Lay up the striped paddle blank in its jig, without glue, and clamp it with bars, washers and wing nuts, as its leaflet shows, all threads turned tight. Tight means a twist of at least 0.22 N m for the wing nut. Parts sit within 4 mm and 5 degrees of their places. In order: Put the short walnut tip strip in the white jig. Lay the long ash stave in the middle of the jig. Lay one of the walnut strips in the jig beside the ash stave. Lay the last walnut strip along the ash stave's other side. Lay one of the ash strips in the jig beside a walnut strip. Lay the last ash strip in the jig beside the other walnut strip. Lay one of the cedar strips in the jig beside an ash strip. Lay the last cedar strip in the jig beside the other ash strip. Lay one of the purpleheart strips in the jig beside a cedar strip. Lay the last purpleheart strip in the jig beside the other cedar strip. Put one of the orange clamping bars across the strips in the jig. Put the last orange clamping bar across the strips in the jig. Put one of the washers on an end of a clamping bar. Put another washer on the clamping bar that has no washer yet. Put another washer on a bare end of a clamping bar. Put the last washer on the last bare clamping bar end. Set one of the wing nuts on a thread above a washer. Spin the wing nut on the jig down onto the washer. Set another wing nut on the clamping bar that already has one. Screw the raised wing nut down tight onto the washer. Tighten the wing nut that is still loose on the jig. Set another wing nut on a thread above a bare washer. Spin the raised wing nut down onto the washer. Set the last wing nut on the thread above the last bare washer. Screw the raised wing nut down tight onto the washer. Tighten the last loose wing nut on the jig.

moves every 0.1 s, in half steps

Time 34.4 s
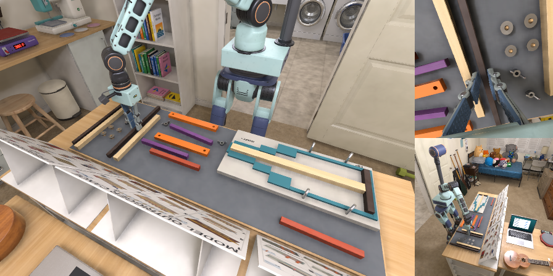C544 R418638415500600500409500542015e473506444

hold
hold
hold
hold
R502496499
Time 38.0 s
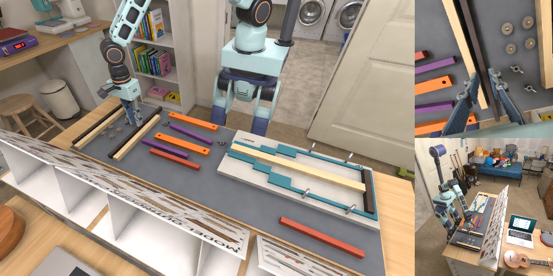C544 R421632416500600500409500542024e476501445

R542506586
R542506586
R542506586
R541506584
R533506566
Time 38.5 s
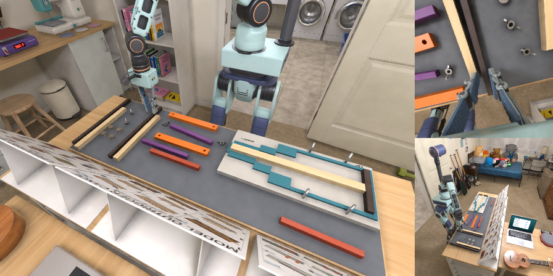C544 R432633439500600500409500542024e478491457

R521504545
R511502524
hold
hold
hold
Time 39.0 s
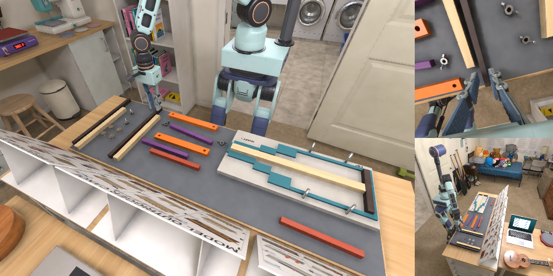C544 R434634443500600500409500542024e478490460

R500514500
R501528502
R500530500
R500520500
R500510500
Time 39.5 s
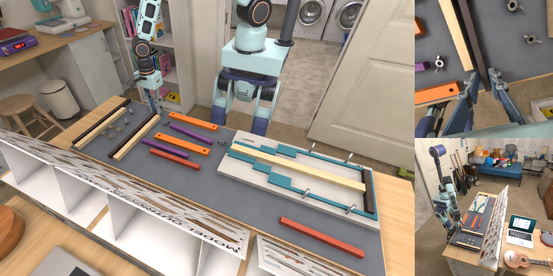C544 R434639443500600500409500542024e476493458

hold
R500500500
hold
R500500500500500500476
R500500500
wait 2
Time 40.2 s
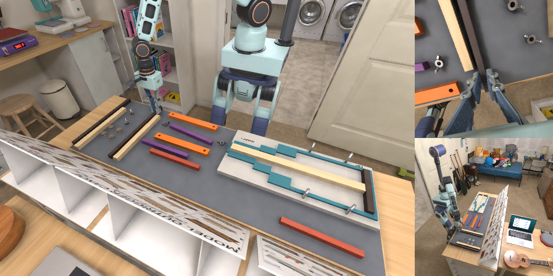C544 R434640443500600500409500542013e475493458

hold
hold
hold
R495500503
R491500504
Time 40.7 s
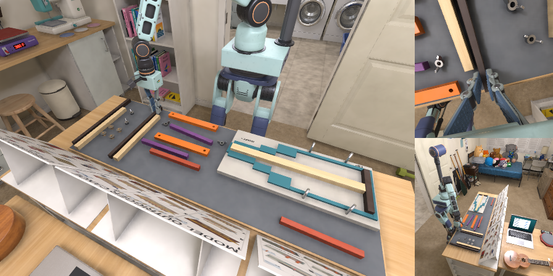C544 R434640443500600500409500542013e475494459

R487500506
R489500505
R493500503
hold
hold
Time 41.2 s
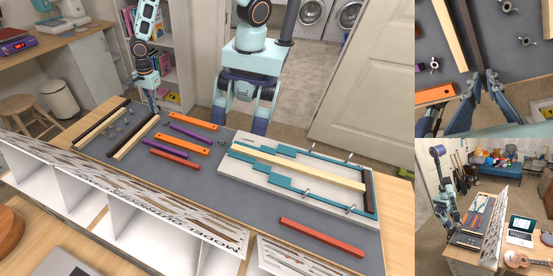C544 R432640444500600500409500542012e474494459

hold
R500500500500500500510
R500500500500500500509
hold
hold
R500496500
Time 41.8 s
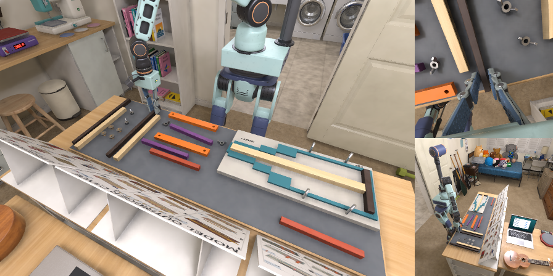C544 R432640444500600500409500542022e474494459

R499480498
R497462493
R487448473
R476444449
R467460429
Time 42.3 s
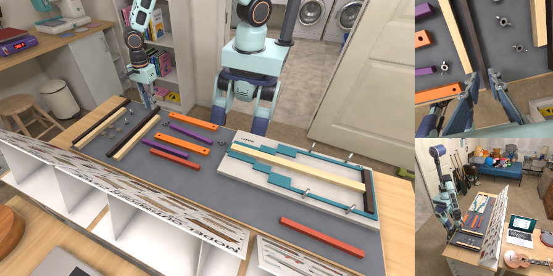C544 R429629439500600500409500542022e479490458

R462480418
R461496415
R461500415
R469506433
R479510455
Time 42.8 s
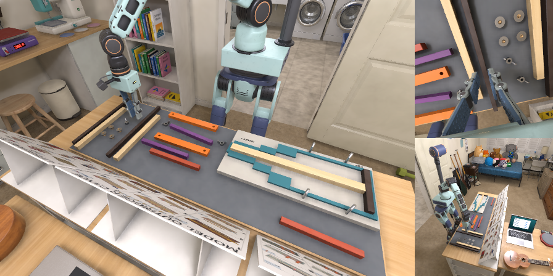C544 R419627418501600501409500542022e476498448

R490514478
R497516493
R500512500
hold
R500500500
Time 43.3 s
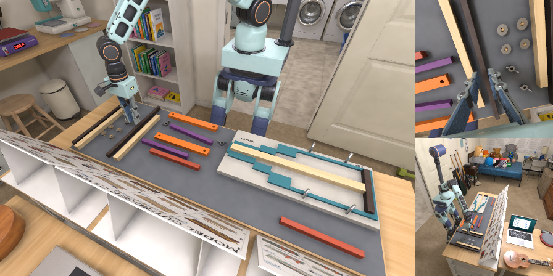C544 R418630415500600500409500542022e475501446

hold
R500502500
R500514500
R500528500
R500534500
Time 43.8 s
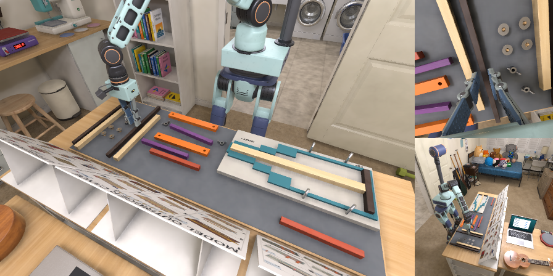C544 R418634415500600500409500542022e474503446

R502532499
R502524499
R500518500
hold
hold
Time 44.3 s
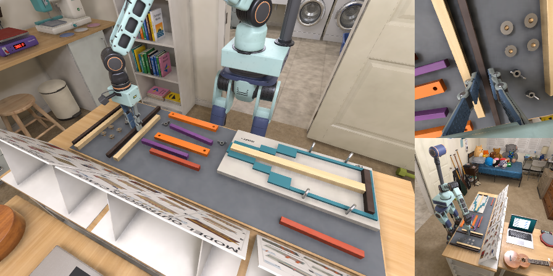C544 R418639415500600500409500542022e472507445

hold
hold
R500500500500500500478
hold
hold
hold
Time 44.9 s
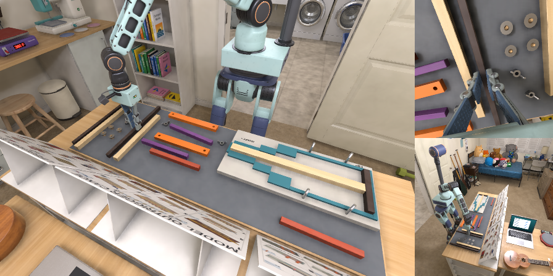C544 R418639415500600500409500542013e472507445

hold
hold
R500496500
R504476498
R509450496
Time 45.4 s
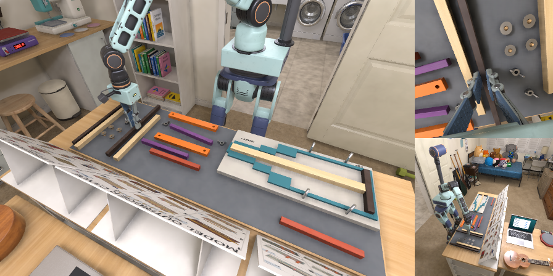C544 R418635415500600500409500542013e473505445

R530432488500506500500
R555430477500514500500
R579450466502524499500
R594474461502530499500
R600492458502532499500
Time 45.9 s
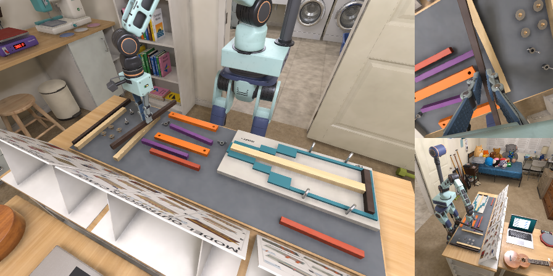C544 R437623407499600500419499559013e487491442

R602496457499532498500
R603500457499530498500
R602500457499530498500
R602500457502530499500
R603500457502530499500
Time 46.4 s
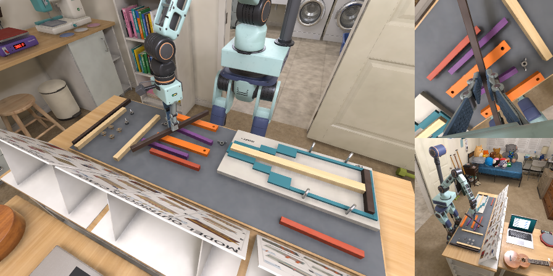C544 R465622395500600500440499580013e504485434

R604500458501530497500
R604500458499530498500
R600498458500530500500
R603500457500532500500
R602500457499532498500
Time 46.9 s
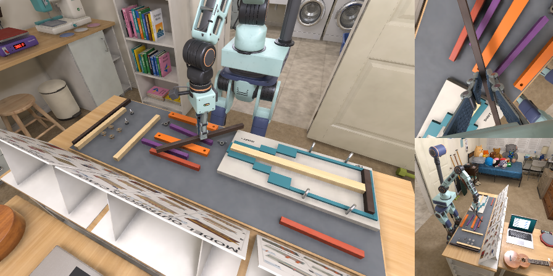C544 R492623383500600501465499594013e522483427

R603500457499530498500
R602500457500530500500
R604500458500530500500
R602500457499530498500
R602500457499530498500
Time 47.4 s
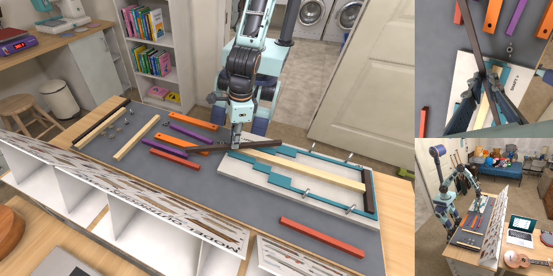C544 R520623372500600500493500600013e540484423

R602500457500530500500
R602500459500530500500
R603500457498532501500
R602500457499532498500
R602500457499528498500
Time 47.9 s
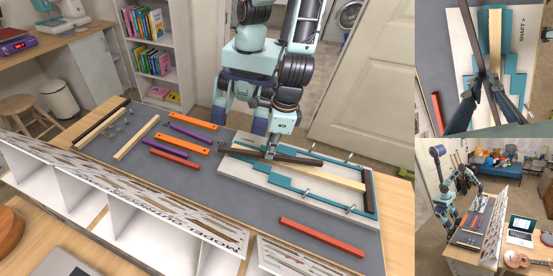C544 R547622360500600501522499597013e559489420

R603500457499526498500
R603504457498528501500
R600512458498526501500
R580524468499516498500
R557532476499506498500
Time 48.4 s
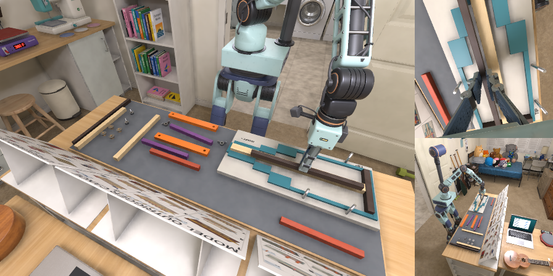C544 R572626350500600501541499591013e575499418

R530532488
R509526496
hold
R498504501
hold
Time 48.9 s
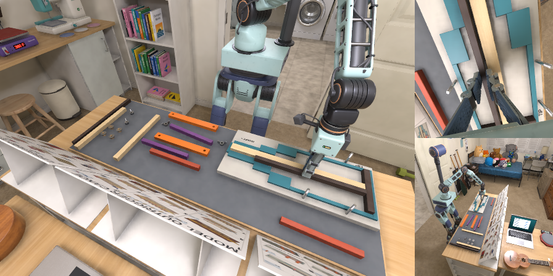C544 R574631349500600500541500591013e576503416

hold
R505500502
R511502504
R511502504
R505502502
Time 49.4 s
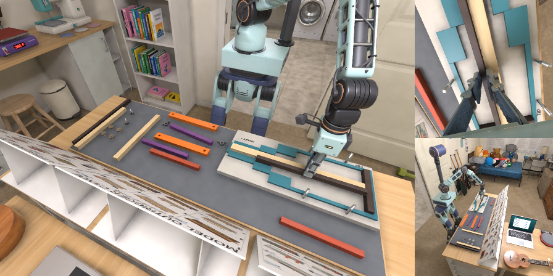C544 R576631350500600500541500591013e577504416

R500506500
R500508500
R500506500
hold
hold
R500502500501500502510
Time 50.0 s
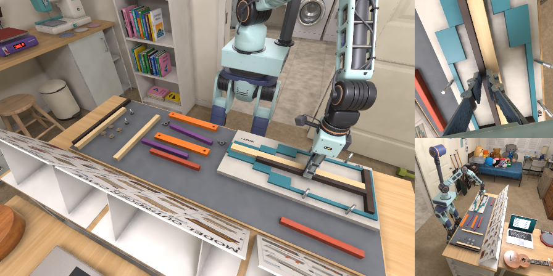C544 R576632350500600500541500591013e577504416

R500502500501500502509
hold
hold
R493496508
R478482515
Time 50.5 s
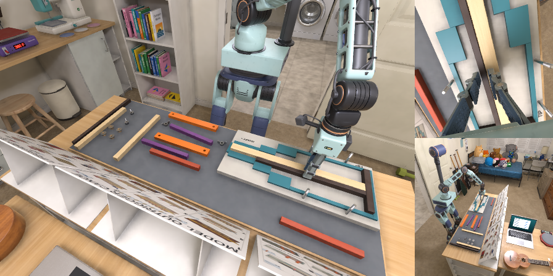C544 R576632350499600501541500591022e578504416

R453474526499496498500
R426478541500488500500
R409490551500482500500
R404496555500478500500
R403498556503476501500
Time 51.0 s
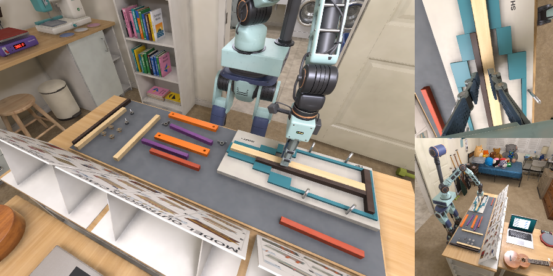C544 R556628361500600499530501595022e566492419

R404500555503474501500
R404502555500474500500
R403500556500474500500
R404498553501476502500
R405500553503476501500
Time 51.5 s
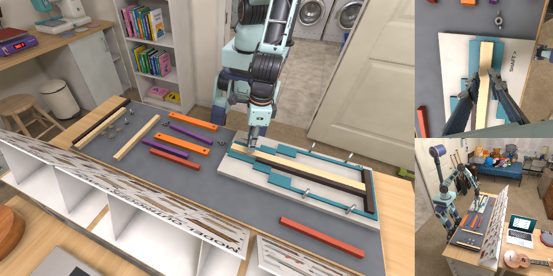C544 R530628376500600499506501600022e548485422

R404500555503476501500
R404500555500474500500
R403500556500474500500
R404500555501476502500
R405500553501476502500
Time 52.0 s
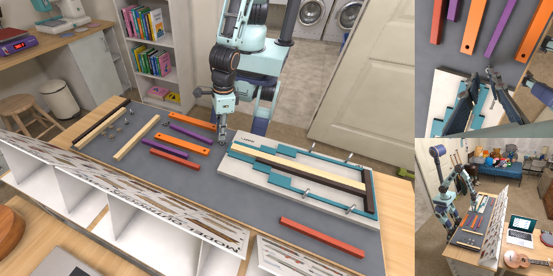C544 R504628391500600500483500598022e528481427

R404500555502474499500
R403500556502474499500
R404500555501476502500
R406500554501476502500
R406500554500474500500
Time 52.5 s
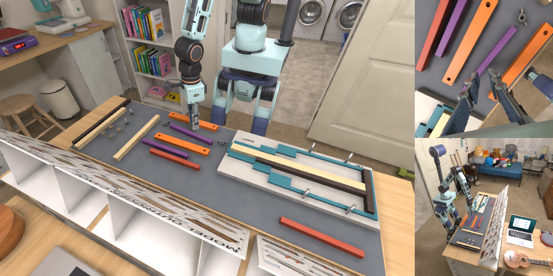C544 R478628406500600500460500592022e509481436

R404500555500474500500
R403500556501476502500
R406500554501476502500
R406500554500476500500
R403500556500476500500
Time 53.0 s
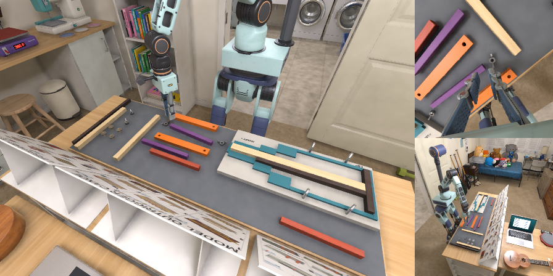C544 R453628421500600500439500580022e492484447

R404500555501474502500
R404500553501474502500
R404500553501476502500
R404500555500476500500
R404500555500476500500
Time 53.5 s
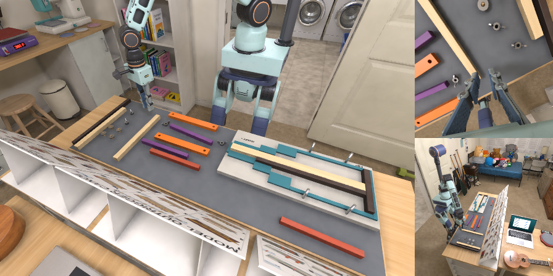C544 R427628436501600500422500563022e478491459

R406500554499476503500
R406500554499476503500
R404500555501478502500
R403502556500482500500
R411504550500486500500
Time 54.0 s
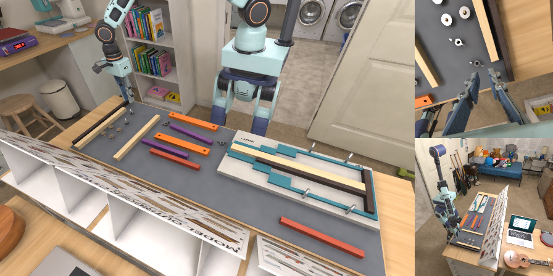C544 R401628451501600500411501545022e466502470

R425506543499490503500
R451512527
R479518512
R496516502
hold
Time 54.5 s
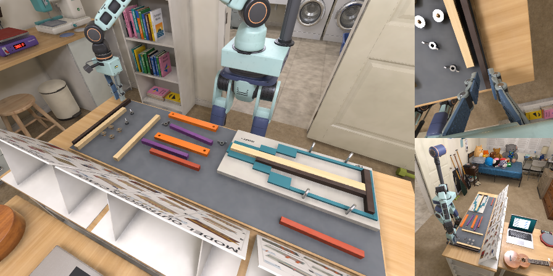C544 R390631458500600500409500541022e460511474

hold
R499500498
hold
R500512500
R500530500
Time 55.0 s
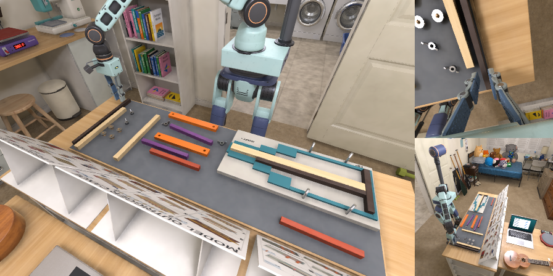C544 R390632458500600500409500541022e460512473

R500538500
R500532500
R500518500
R502508499
hold
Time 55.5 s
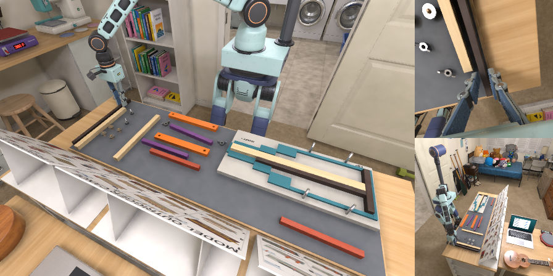C544 R390639458500600500409500541022e458516473

R500500500
hold
R500500500502500499478
hold
R500500500500500500500
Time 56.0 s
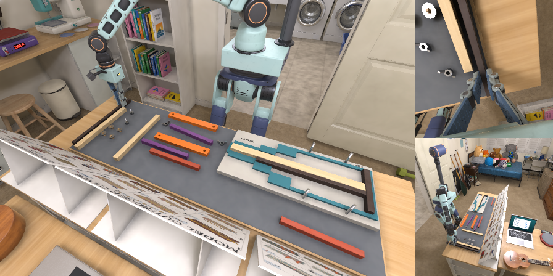C544 R390639458500600501409500541013e458516472

hold
hold
hold
R502486499
R504462498
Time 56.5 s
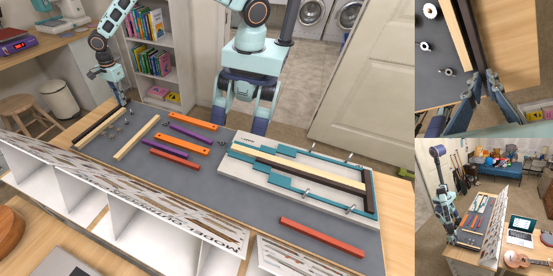C544 R390637458500600501409500541013e458515473

R519440489500502500500
R543428478500508500500
R568438466499514498500
R585462456499518498500
R596484451499520498500
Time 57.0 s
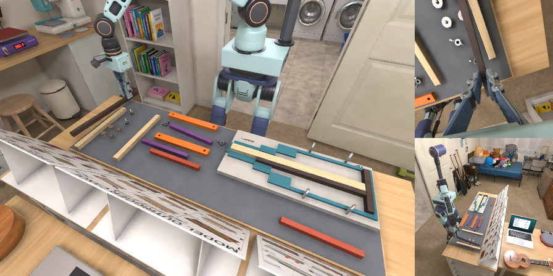C544 R406623449500600500414499551013e469497469

R598494450499522498500
R599498452501522497500
R600500449501522497500
R598500450499520498500
R598500450499520498500
